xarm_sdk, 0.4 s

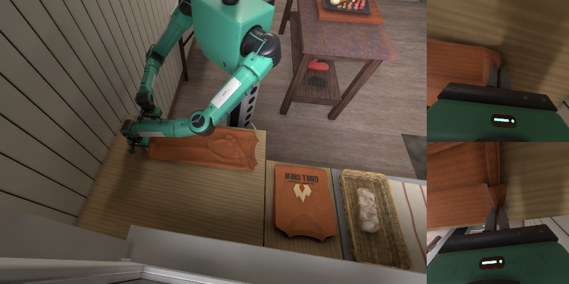R 515 -123 841, -4 4 -100, 64 -77 -6, 7. L 664 -2 838, -5 7 -100, 64 -76 -9, 5. Base. Camera 734 682 1871, -33 -39 -86, -76 65 -1
right.set_servo_cartesian([514.8, -122.9, 841.2, -176.8, 0.1, 39.7])
right.set_gripper_position(53)
left.set_servo_cartesian([664.3, -1.7, 838.5, -175.1, -0.3, 40.0])
left.set_gripper_position(38)
base.move(0.0, 0.0, 0.0)

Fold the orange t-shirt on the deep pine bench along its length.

right.set_servo_cartesian([504.9, -111.5, 881.6, -174.5, 0.1, 39.7])
right.set_gripper_position(34)
left.set_servo_cartesian([653.1, 10.0, 878.6, -175.0, -0.1, 40.0])
left.set_gripper_position(0)
